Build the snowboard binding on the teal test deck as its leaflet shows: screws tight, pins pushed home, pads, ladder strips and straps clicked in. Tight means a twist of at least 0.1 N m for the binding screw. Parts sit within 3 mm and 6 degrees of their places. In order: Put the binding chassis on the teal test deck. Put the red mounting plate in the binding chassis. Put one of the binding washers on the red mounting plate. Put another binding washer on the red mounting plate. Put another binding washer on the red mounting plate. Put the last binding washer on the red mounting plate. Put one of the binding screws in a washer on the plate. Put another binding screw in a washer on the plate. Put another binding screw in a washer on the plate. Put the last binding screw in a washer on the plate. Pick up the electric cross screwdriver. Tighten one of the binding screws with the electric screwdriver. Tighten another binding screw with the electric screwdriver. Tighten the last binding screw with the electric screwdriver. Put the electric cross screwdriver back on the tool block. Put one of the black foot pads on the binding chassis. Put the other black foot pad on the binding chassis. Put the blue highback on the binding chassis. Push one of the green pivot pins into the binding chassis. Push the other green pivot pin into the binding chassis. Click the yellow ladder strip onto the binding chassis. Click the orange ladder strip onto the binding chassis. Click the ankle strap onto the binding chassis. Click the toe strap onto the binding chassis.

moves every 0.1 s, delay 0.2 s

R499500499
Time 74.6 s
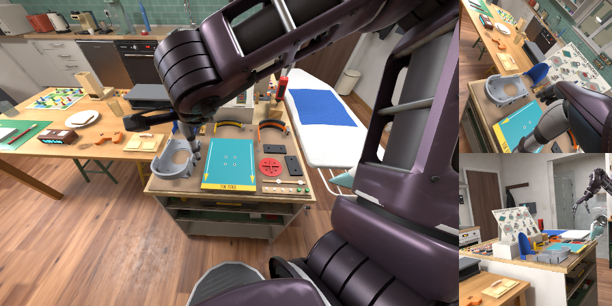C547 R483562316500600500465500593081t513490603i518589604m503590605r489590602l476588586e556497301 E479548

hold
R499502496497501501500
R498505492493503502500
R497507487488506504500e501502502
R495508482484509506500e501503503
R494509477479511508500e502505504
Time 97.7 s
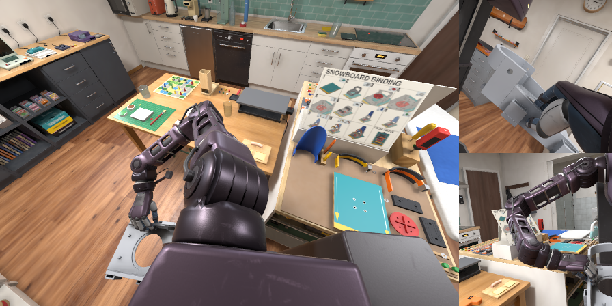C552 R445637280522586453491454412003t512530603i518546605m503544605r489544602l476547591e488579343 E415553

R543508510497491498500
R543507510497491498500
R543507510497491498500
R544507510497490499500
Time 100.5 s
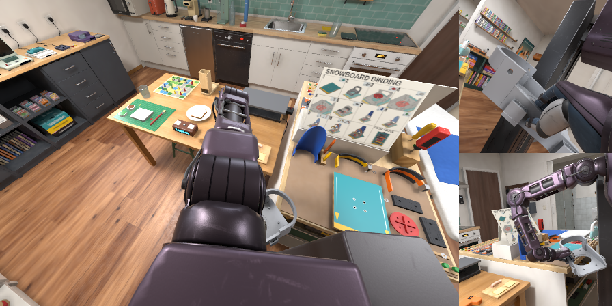C552 R523651297548578461535442427003t513530604i518546605m504544605r488543602l477546591e507570348 E415553

R543503506498491501500
R544503506498491501500t501534481i498474484m500496498l500500501
R544503506498490501500i498473483m500498499r501497499
R543503506498490502500
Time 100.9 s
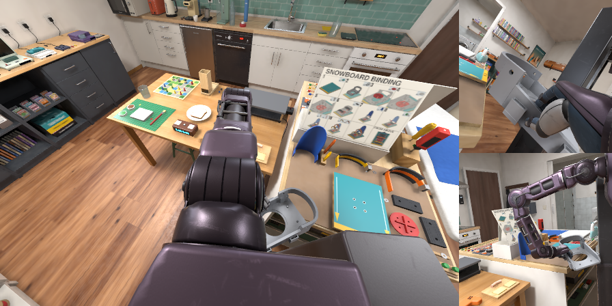C552 R542653300551579465546441433002t514530604i518547605m504543605r489541601l477545591e510570347 E415553

R543503506498491502500t499533481r502495498l500499500e504506498
R544503506498491502500t501533481i498475484m500495497r502492496l501496499
R543502506498491502500
R544501505499491502500
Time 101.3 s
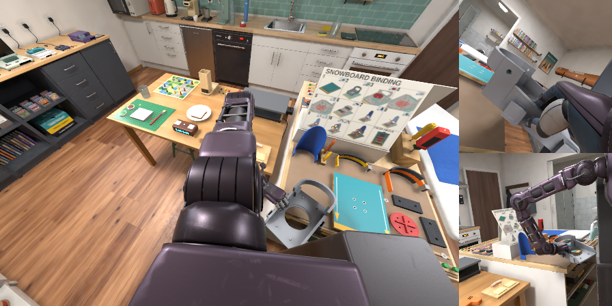C552 R562655303552580470556441442003t512530603i518546605m504545606r489543602l477546592e512572347 E415553

R544502505499491503500m499496498l502497499
R544502505499491503500
R543501505500491502500
R543500504500491503500
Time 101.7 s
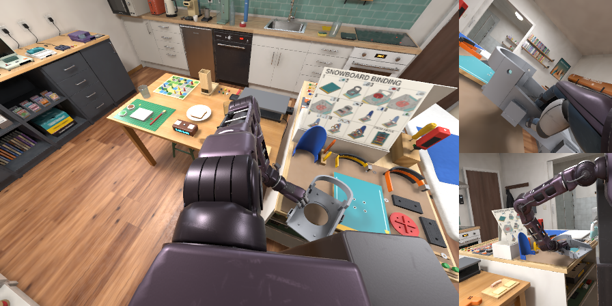C552 R581657306552582475566444451003t512530603i518546605m504544605r489543602l477545592e516576345 E415553

R544500504500491503500
R544500504500490503500
R544500504500490503500r502492496l501498499e516517487
R544500504501491503500
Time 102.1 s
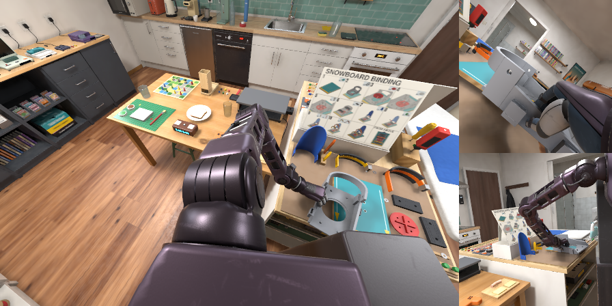C552 R601658308550585482575447460003t512530603i518546605m503544605r489542602l477545592e522581341 E415553

R544499504501491504500
R544498503501491504500
R542499502501491503500
R534499502502493502500
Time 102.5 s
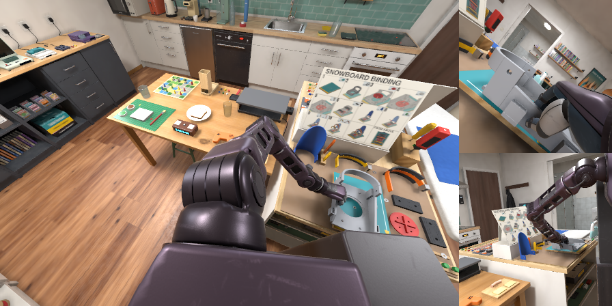C552 R621659310546588489584453471003t512530604i518546605m503544605r490542602l477545592e530588335 E415553

R524498501502495502500
R511498500501497501500
hold
R498497499
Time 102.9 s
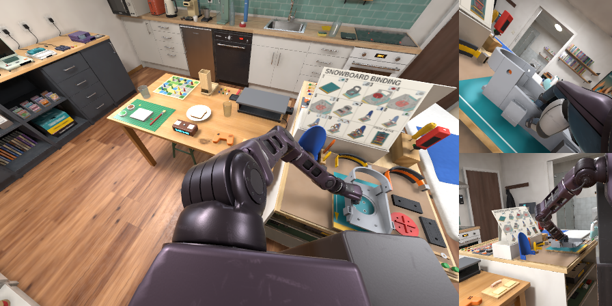C552 R634660311542591494588458478003t512530604i518546605m503544605r490542602l477545592e540591327 E415553

hold
Rt501533482m501497499r501491495
hold
R498496498501500498500
R497495497
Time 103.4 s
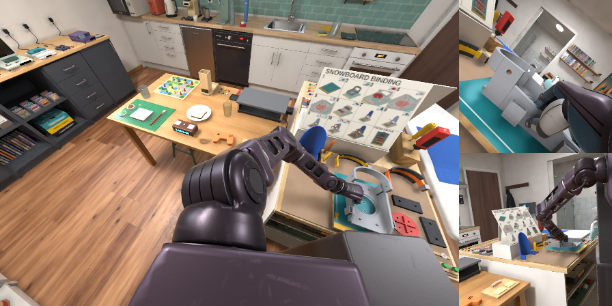C552 R634660312542591494588458479003t512530604i518546605m503544605r490542602l477545591e542591326 E415553

hold
hold
hold
R499503498503500498500
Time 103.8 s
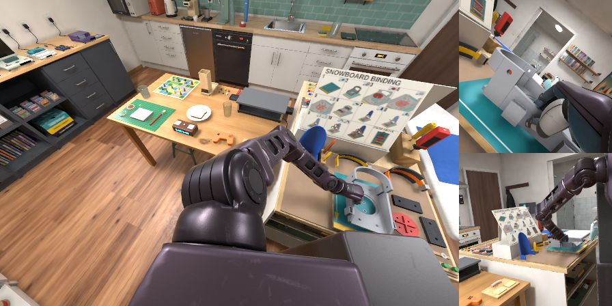C552 R634659311543590495588457478003t512530604i518546605m504544605r489542602l477545591e542590327 E415553

R499509498506500497500i498475485m500498499r503490494
R499509497505500497500
R499507498t500526489i499480490r501493496l501499500
R498503498501500499500t499509497i499493497m500499500r498497499
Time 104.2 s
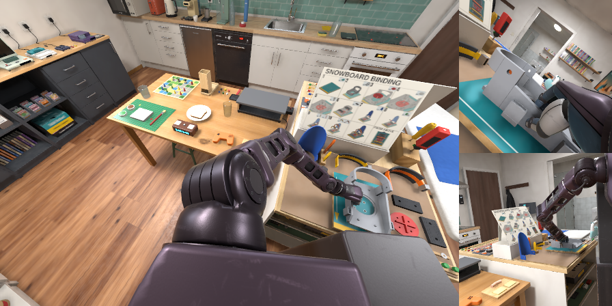C552 R635662311544590499587457476003t513530604i518546605m504544605r489542601l477545591e542592325 E415553

Rt499499500i500501500m500501500r498501500l500502500
R498500498500500500500t500497500i501503500m500503500r499504500l499504500
Rt500495500i501504500m500505500r500504500l499505500
R498499498t499488500i501513499m500513499r499518500l499514500
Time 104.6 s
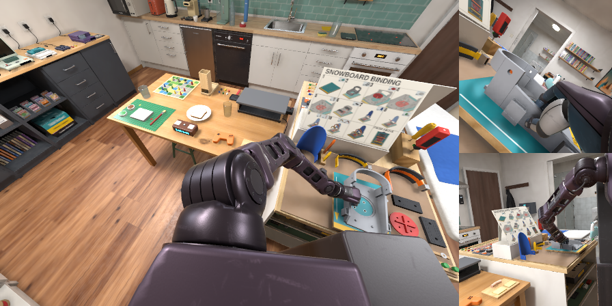C552 R635664312545589501587457475005t513529604i517547605m504545606r489542602l478545592e542594323 E415553

Rt499489500m500513500r500515501
Rt500494500i500508500l500510500
Rt500500501l501505500
Rr501501500
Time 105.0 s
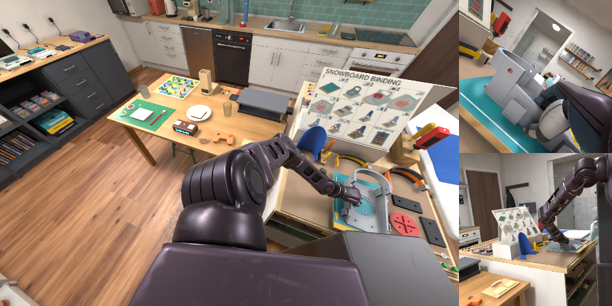C552 R635664311545589501587457475025t512519604i518558605m504556605r488556602l476556592e542595323 E415553

hold
Rt500501500i500499500m499500500l500501500
hold
hold
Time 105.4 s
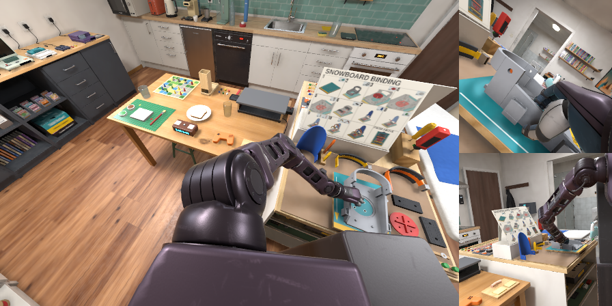C552 R635664311545589501587457475028t512519605i518560605m503560606r490560602l477562592e542595323 E415553

hold
hold
R498499499
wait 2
R499499499
hold
R498498499t500497500i500503501m500503500r500503500l500503500
R497492499
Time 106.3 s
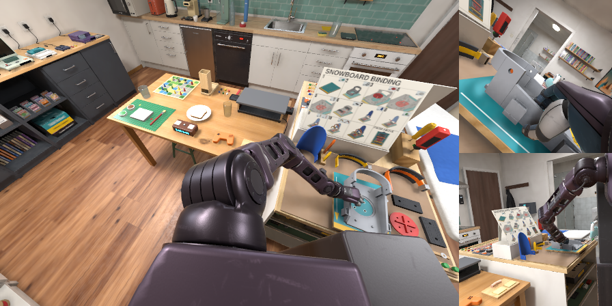C552 R635664312545589501587457475028t512519605i518559605m503560605r490560602l477562592e542595323 E415553

R495484500i500503500
R492476500
R489472499
R484470494
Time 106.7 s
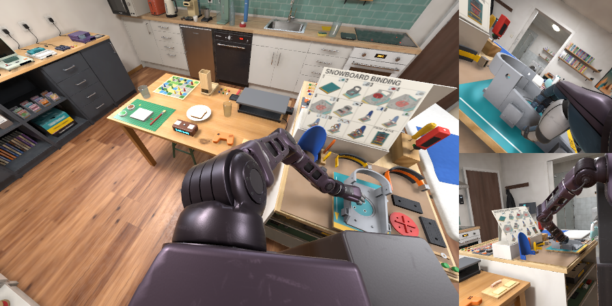C552 R633660312545589501587456476034t512516605i518562606m503563606r490563602l477565592e542592326 E415553

R479470489
R476472485
R476475483
R480480485
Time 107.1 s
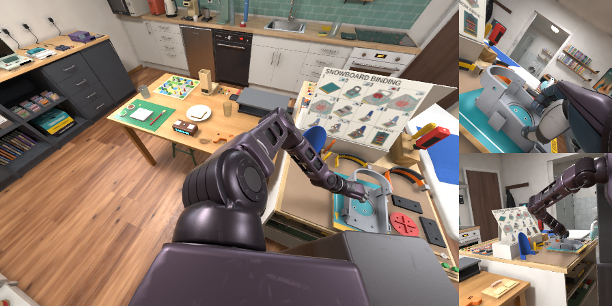C552 R626648309545589501587456476034t512516605i518563605m503563606r490563602l477565592e539580334 E415553

R487486490
R494493495
R498497497
R499499498
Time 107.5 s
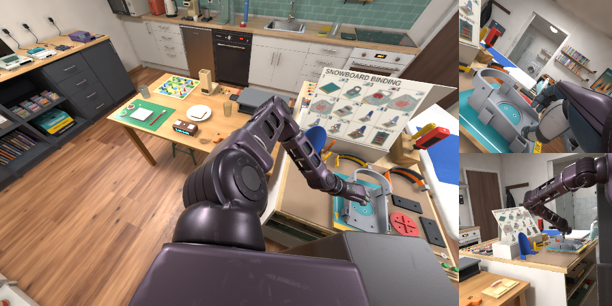C552 R619640304545589501587456476034t512516605i518563605m503563606r490563602l477565592e536574339 E415553

hold
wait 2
R490502497501502499500t500489500i500511500m500511500r500511500l500510500
R479506495501505499500t500477500i500522500m500521500r500521500l500521496
R466510493502508498500t500475498i500524499m500523500r500521500l500521494
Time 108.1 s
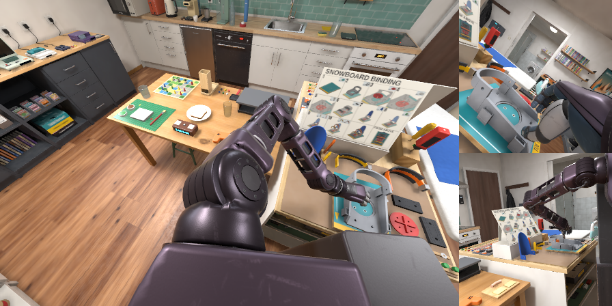C552 R619640304545589501586456475034t512516605i518563605m503563606r490563602l477565592e535573339 E415553

R455513490503511497500m500517500r500515499
R449514489503512496500m500509499r500508499
R447514489503513496500r500505500
R447512489502514496500r500503500
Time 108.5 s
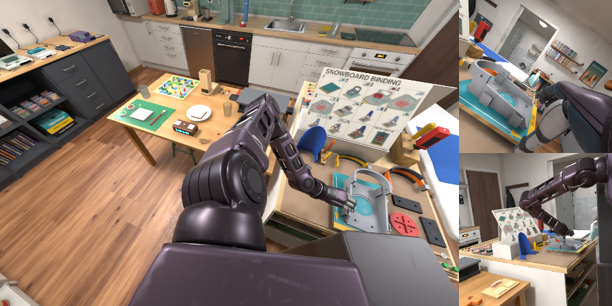C552 R603645301548588498581455463081t512491604i518588604m503588606r490586602l477587586e529574342 E415553

R446511489502514496500
R446510489502514496500
R445509490503515496500
R445507490503515496500
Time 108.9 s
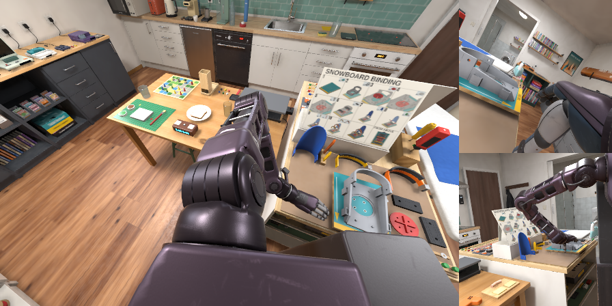C552 R581650297552585491569452446081t512490603i518589604m503590605r489590602l477588586e521573345 E415553

R445505490502515496500
R445504490502515496500
R445504491502515495500
R445503491501515495500
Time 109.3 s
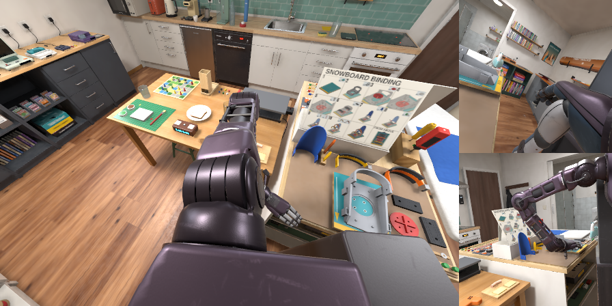C552 R557653293554582482552450431081t512490603i518589604m503590605r489590602l477588586e516572346 E415553

R444501491501516496500
R445499491502516495500
R445498492502516495500
R445497492502515495500
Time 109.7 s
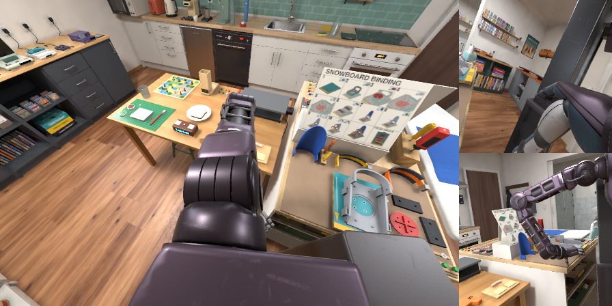C552 R534654290554579471532449420081t512490603i518589604m503590605r489590602l477588586e512574346 E415553

R446497492501515495500
R446495492501516495500
R445494492502517495500
R446493492502516495500
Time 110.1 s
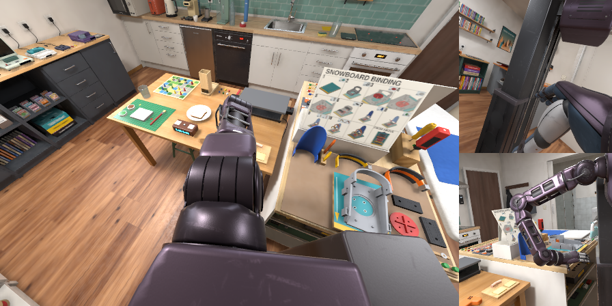C552 R510652286553575460509449415081t512490603i518589604m503590605r489590602l477588586e509577346 E415553

R447492493501516495500
R447491493501516495500
R447490493501516494500e488506498
R447489493501517494500e487505498
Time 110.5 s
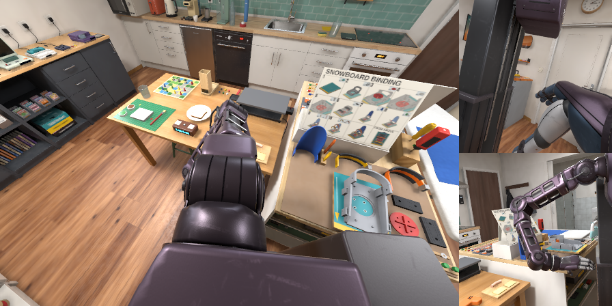C552 R487649284548572450484451414081t512490603i518589604m503590605r489590602l477588586e506580345 E415553

R448488493501517495500
R447487493501516495500
R448487493501516494500
R448486494501517494500
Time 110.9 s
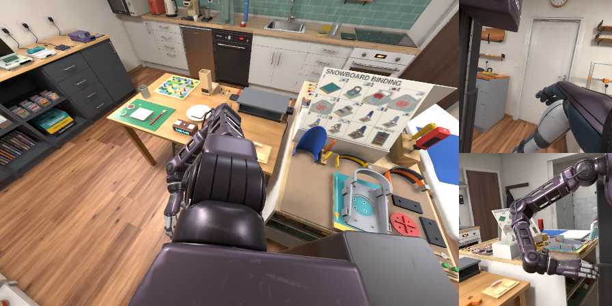C552 R464643281540569440460454421081t512490603i518589604m503590605r489590602l477588586e501582344 E415553

R448485493501517494500
R449484493501516494500e483501497
R450483494501516494500
R450483494501516494500
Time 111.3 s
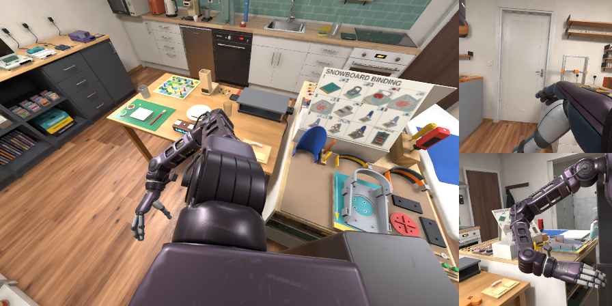C552 R441637279531566432438459433081t512490603i518589604m503590605r489590602l477588586e495586342 E415553

R449483494502517494500
R449481494502517494500
R450480494501516494500
R452481494501516494500e475493495
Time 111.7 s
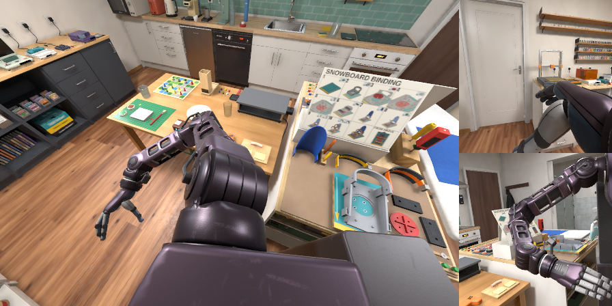C552 R419629277521564426421467449081t512490603i518589604m503590605r490590602l477588586e486586340 E415553

R455482495501515494500e475490496
R465486495501512496500
R476490497501509497500
R488495498
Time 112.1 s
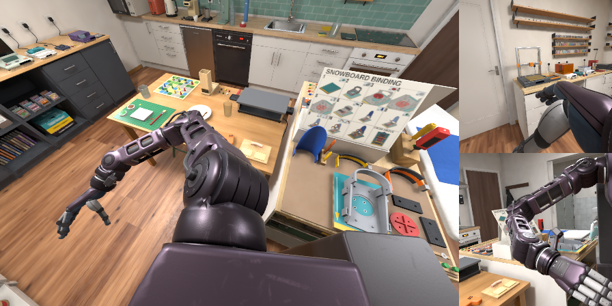C552 R399621275510563423409475467081t512490603i518589604m503590605r490590602l477588586e476583338 E415553

hold
hold
hold
hold
hold
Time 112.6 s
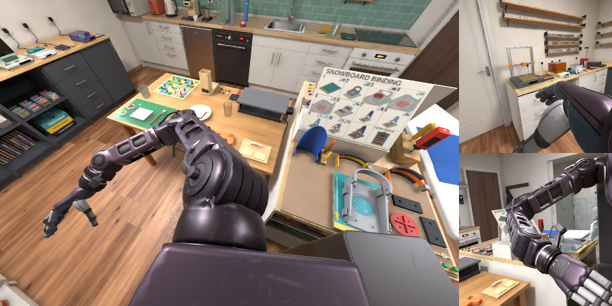C552 R394619275507563423407477472081t512490603i518589604m503590605r490590602l477588586e472582337 E415553

R502501499
R503501499
hold
hold
hold
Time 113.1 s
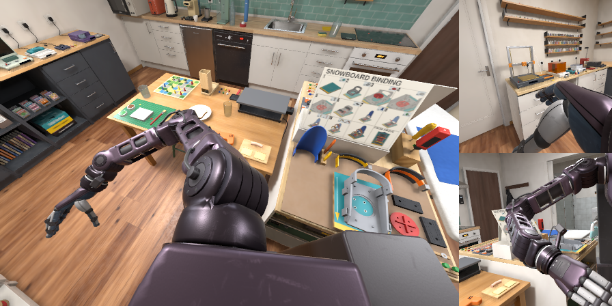C552 R394620275507564423407477472081t512490603i518589604m503590605r490590602l477588586e472582337 E415553

hold
B499500498
B495501491
B490502481
B484502470
B479503460
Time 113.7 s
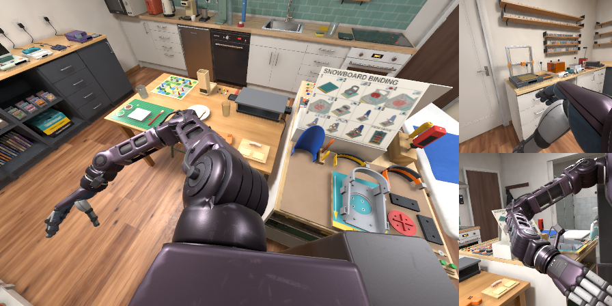C552 R395620275507563423407477472081t512490603i518589604m503590605r490590602l477588586e472582337 E415553

B474505451
B470506443
B466506436
B463507430
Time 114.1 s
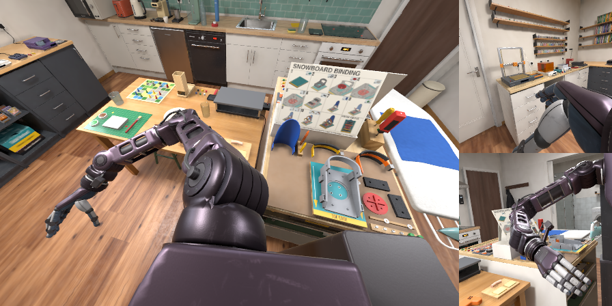C552 R395619275507563423407477472081t512490603i518589604m503590605r490590602l477588586e469582336 E415553

B461508425
B460508422
B459508422
B459509423
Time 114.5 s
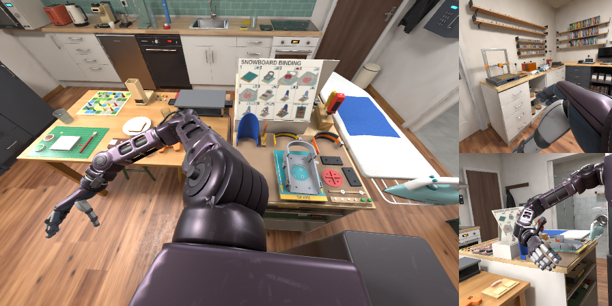C552 R394619274507563423407477472081t512490603i518589604m503590605r490590602l477588586e467582336 E415553

B460509423
B462508427
B465507432
B467506437
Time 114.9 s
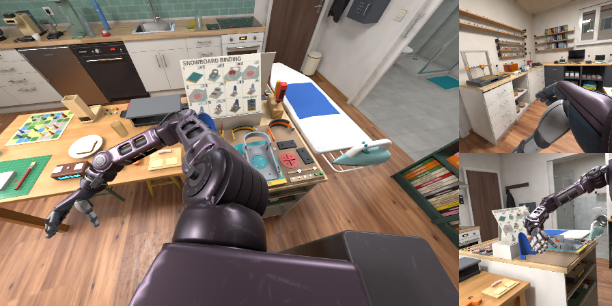C552 R394619274507564423407477472081t512490603i518589604m503590605r490590602l477588586e467582336 E415553

B471505445
B476504454
B481503463
B486502473
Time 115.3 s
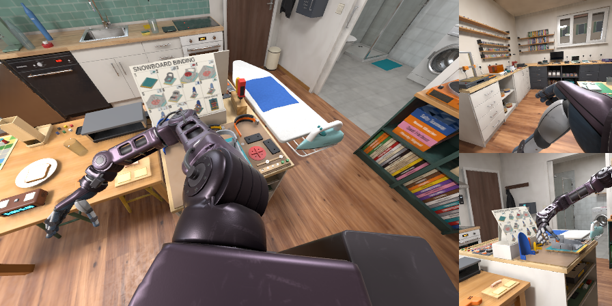C552 R394619275507564423407477472081t512490603i518589604m503590605r490590602l477588586e468582336 E415553

B491501483
B496500493
B498498494
B496494485
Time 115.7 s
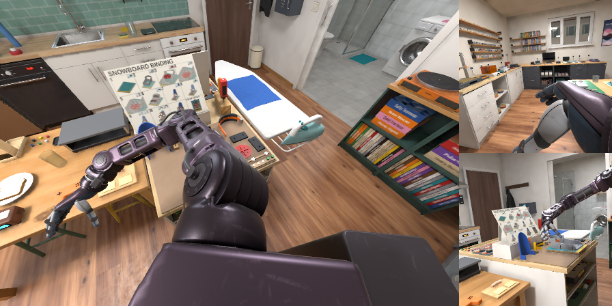C552 R394619275507564423407477472081t512490603i518589604m503590605r490590602l477588586e471582337 E415553

B492489474
B489484464
B486481454
B483478445
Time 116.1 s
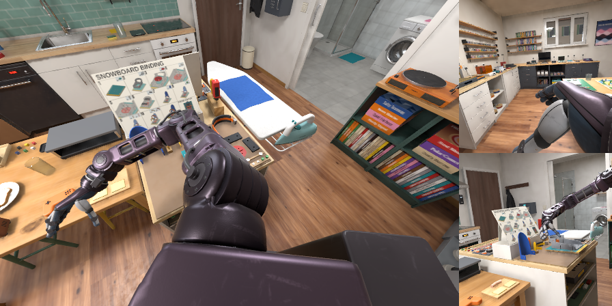C552 R395620275508564423407477472081t512490603i518589604m503590605r490590602l477588586e472582337 E415553

B481475438
B479472433
B477470427
R502499499 B476470423
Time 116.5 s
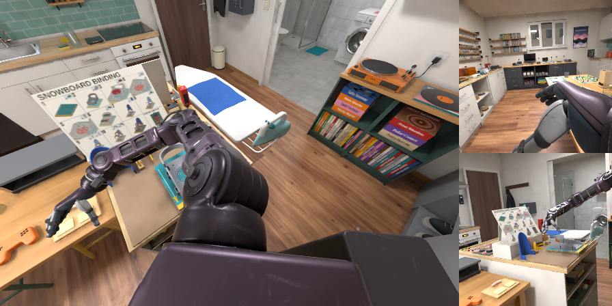C552 R394620275507564423407477472081t512490603i518589604m503590605r490590602l477588586e469582335 E415553

B475469421
B475468421
B475469423
B476470424
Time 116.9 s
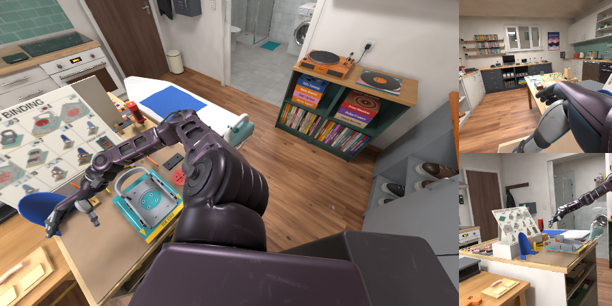C552 R394619275507563423407477472081t512490603i518589604m503590605r490590602l477588586e468582334 E415553

B477471428
B479473434
B482476441
B485479449
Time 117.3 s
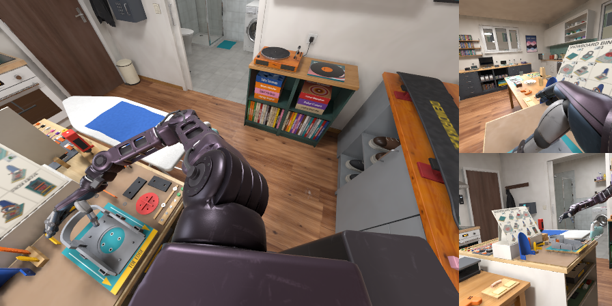C552 R394619274507563423407477472081t512490603i518589604m503590605r490590602l477588586e468582334 E415553

B487483458
B489486466
B493490476
B497495487
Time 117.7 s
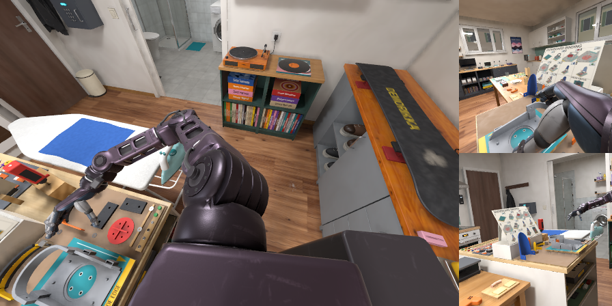C552 R394619274507563423407477472081t512490603i518589604m503590605r490590602l477588586e470582335 E415553

hold
hold
hold
hold
